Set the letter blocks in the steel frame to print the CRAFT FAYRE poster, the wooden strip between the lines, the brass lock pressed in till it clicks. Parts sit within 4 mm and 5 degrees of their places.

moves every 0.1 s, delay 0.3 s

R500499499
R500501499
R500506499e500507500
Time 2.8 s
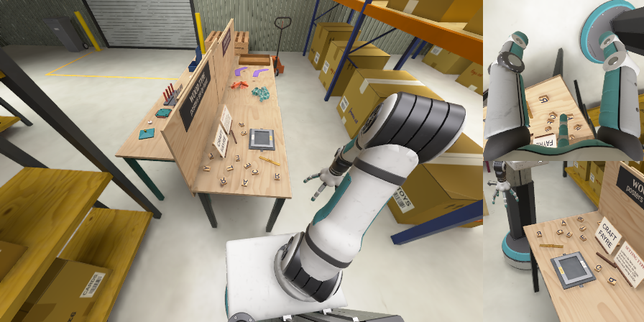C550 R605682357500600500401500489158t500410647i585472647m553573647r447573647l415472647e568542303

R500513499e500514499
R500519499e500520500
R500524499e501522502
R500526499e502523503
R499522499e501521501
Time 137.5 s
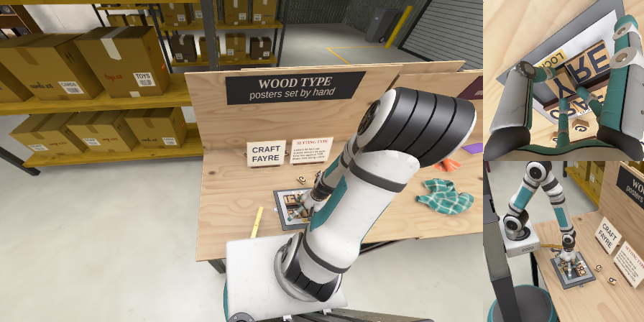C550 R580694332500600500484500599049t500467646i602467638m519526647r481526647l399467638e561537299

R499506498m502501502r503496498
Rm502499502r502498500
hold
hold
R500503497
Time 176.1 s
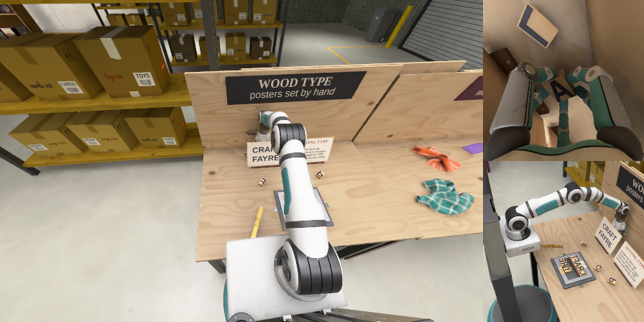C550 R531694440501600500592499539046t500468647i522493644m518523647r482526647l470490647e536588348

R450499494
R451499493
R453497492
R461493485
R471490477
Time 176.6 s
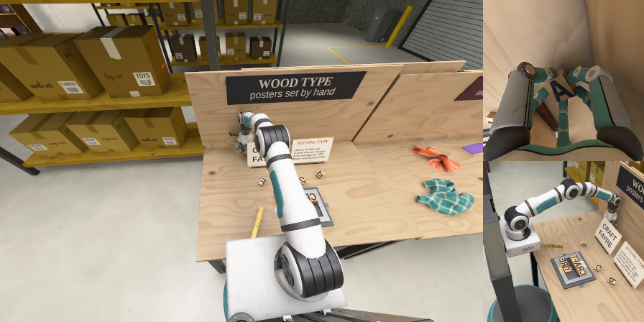C550 R503694438501600500592499539046t500468647i522493644m517523647r481526648l470490647e523590347

R486486465501502501500
R498485455500506501500
R509486448500513501500
R515490445500520500500
R519494442499526500500
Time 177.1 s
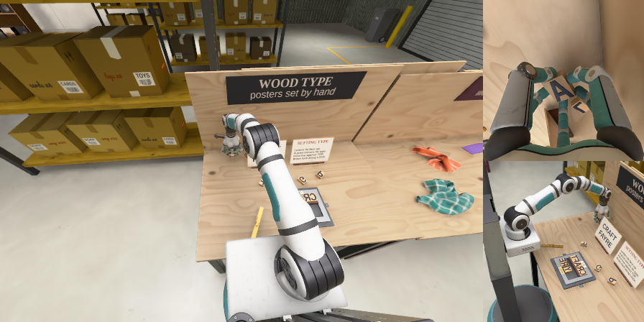C550 R484691428500600500593499538046t500468647i522493644m517523647r481526648l470490647e515582341

R522498440499531500500
R524499440499534500500
R524500441499535500500
R522502446499532500500
R519505452499528500500
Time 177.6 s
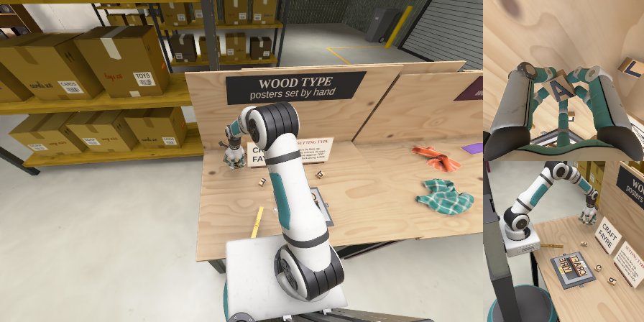C550 R491687399500600501600500498046t500468647i522493644m517523647r481526648l470490647e519557326

R514510465498520501500m496497498
R509515478498512501500
R505519490498506501500
R503521496498502502500
R502519498
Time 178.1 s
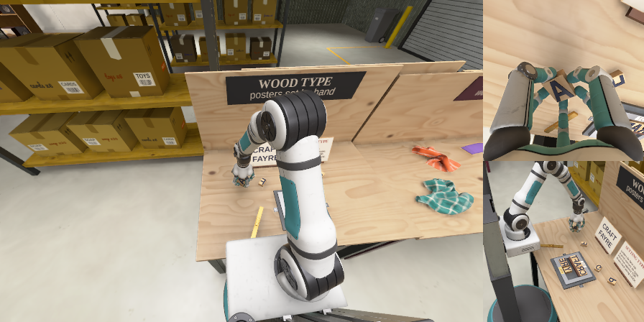C550 R501689373499600500585501447046t500468647i522493644m517523647r481526648l470490647e523546315

R502516499499500501500
R501511500
R501507500
R500503499
hold
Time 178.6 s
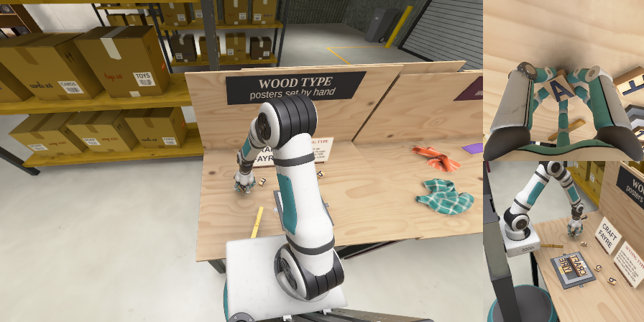C550 R503700370497600497582501442046t500468647i522493644m517523647r481526648l470490647e522551320

R501500499
hold
hold
hold
hold
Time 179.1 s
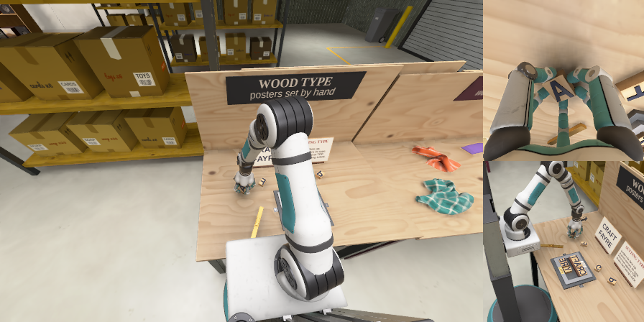C550 R502702370497600497582501442046t500468647i522493644m517523647r481526648l470490647e522552322

hold
R502499499
Rt500507497r505491496
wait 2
Rt500504499m498498499r503494498l505502498
Rt500501500m499500500r500499500l501500500
Rt500499500m500501500r499500500l499500500
Ri501500500m500501500r499500500
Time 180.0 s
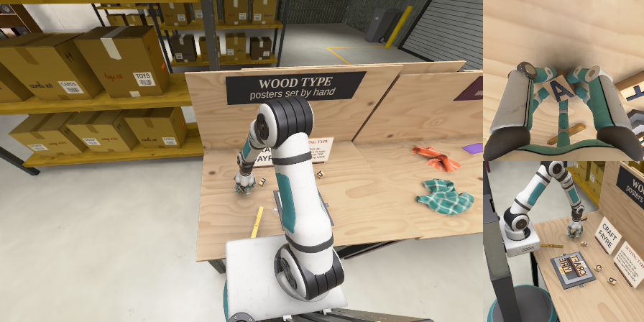C550 R503702370497600497582501442046t500468647i522493644m517523647r481526647l470490647e522552322

Rt500499500i502499500r499500500l499500500
R501500500t500499500m501501500r499501500l499499500
Rt500496500i505498501m502503500r497503500l496498500
Rt500495500i509497502m504506500r497504499
Rt500497500i509497502r498503499l497500500
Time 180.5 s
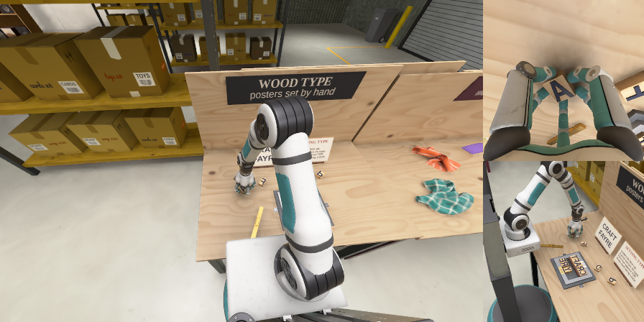C550 R503702370497600497582501442049t500466647i523492644m518524647r480527648l468489647e522552322

Rt500500499i507498501r500501499l499501499
R501497499t500501500i504499501
R501494499t500501500i503500501
R501489499501500499500
R501481499502500498500i501500500
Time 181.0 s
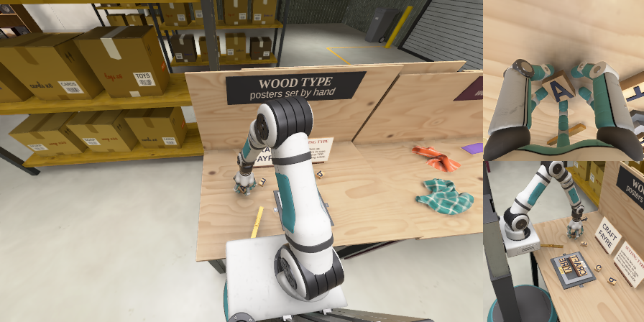C550 R503702370497600497582501442059t500462647i533489646m522530647r478531647l465489647e522552322

R500475499
R501475499501500499500
R501481499501500498500
R501489499
R501494499
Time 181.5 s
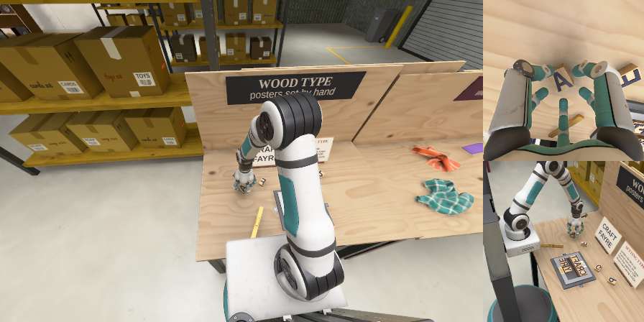C550 R503694370499600499582501442059t500463647i535489646m522530647r478531647l465489646e523548317

hold
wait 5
Rt500497501i504498502m501502501r499501501l496498502
Rt500485504i518494503m509512503r491512504l482494504
Rt500466504i547485500m519527503r483523503l457486501
Rt500458500i561480491m524533500r474535500l435479487
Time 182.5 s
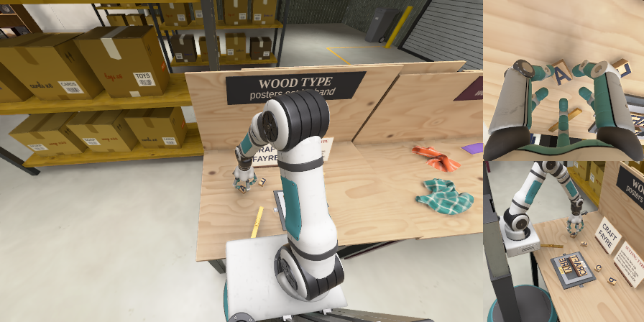C550 R503689370500600500582500442059t500463647i535489646m522530647r478531647l465489646e524545313

Rt500462496i555482484m523531496r477532496
Rt500479496i536488481m515520496l468489485
Rt500490497r493510497l487496491
Ri508497493l490497492
Ri506498495
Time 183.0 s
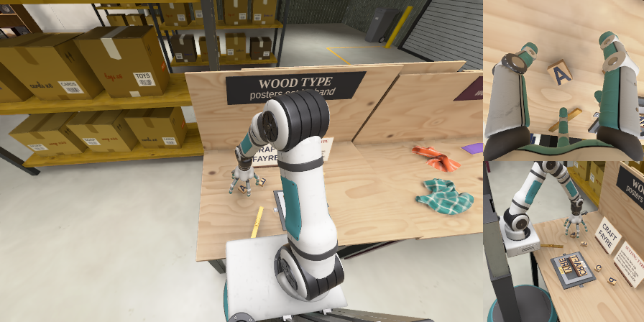C550 R503689370500600500582500442141t500420649i594470643m545562650r454563650l405469642e524545313

R501499500500498500500t500508500m498498500r503497500l494498495
R501499500500495500500t500512500m496495500r505493500
R500500499500487500500t500512500m494492500r506491500
R500500499500478501500t500509499m494492499r506491499
R500500499500469501500t500506500m494492500r506492500
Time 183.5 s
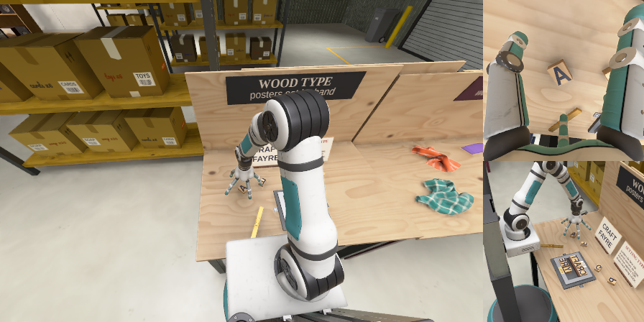C550 R503689370500600500582500443158t500412647i611464631m553572647r448572647l389464630e524545313

R501500499500462500500t500504500m494492500r506492500
R500500499501459500500t500504500m494492500r506491500
R500500499500458500500t500505500m494491500r507491500
R500500499500457500500t500507500m494492500r507491500
R500500499500456500500t500507500m493491500r507491500
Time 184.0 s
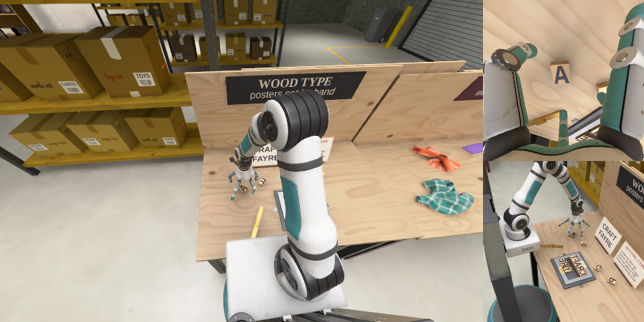C550 R502690370500600500599500486131t500427647i611464631m544560647r457559647l387463629e524545313

R500500499500457500500t500508500m493491500r507490500
R500500499500457500500t500508500m493491500r507490500
R500500500500457501500t500508500m493491500r507490500
R500500499500457500500t500508500m493491500r506491500
R500500499500457500500t500508500m496494500r503496500
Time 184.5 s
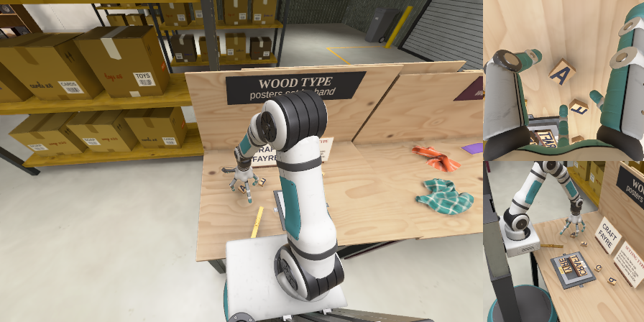C550 R502690370500600500579500562102t500436647i611464631m534547647r467545647l387463629e523545314

R500500499500457500500t500509500m497495500r503496500
R500500500500457500500t500510500m497496500
R500500499500457500500t500501500m499498500r501499500
R500500499500458500500t500506498i501500499m495493498r504495498l502501502
R500500499500460500500t500502500i502500498m499499500r500500499l500499500
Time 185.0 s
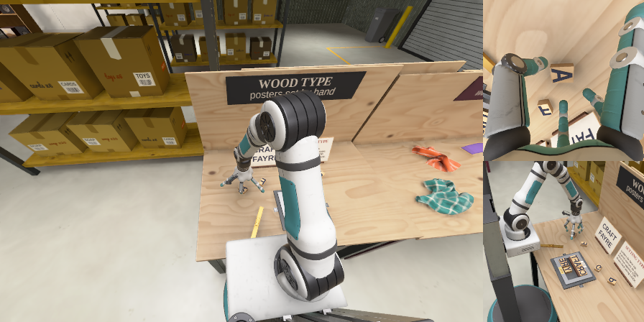C550 R501691370500600500509500600077t500449647i611464631m526536647r475535647l387463629e523546314

R500500499500466500500t500505500r500501500l500499500
R500500499500475500500t500500501i502499498m501501500r499501501l499500499
R501500499500484500500t500507498i501499499m496495498r504495499l502501502
R501499499500492500500t500502500i503499497m501501500r499500500l500501500
Rl498499498
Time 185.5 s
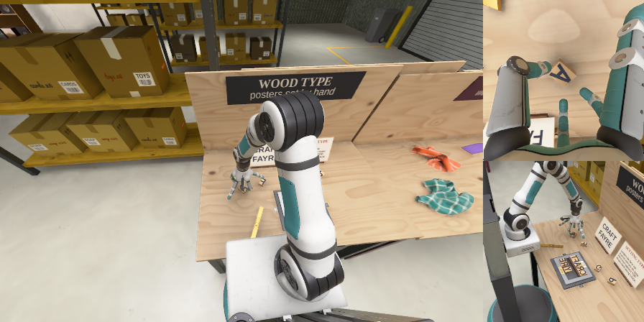C550 R501691370500600500439500579066t500456646i610464632m523532647r477532646l387463629e522546314

Rl497499497
hold
hold
hold
hold
